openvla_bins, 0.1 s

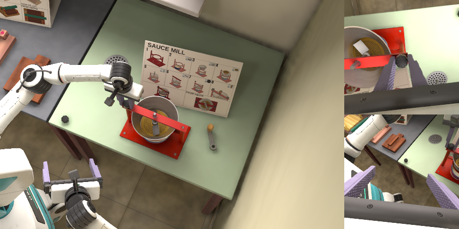R -319 157 1276, -34 -39 85, 93 -3 36, 128. L -171 -42 1559, -3 35 94, -94 -33 10, 30. Base. Camera 1651, 2 -35 -94

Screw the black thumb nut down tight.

128 128 128 128 128 128 255 128 128 128 128 133 143 43 128 128 128
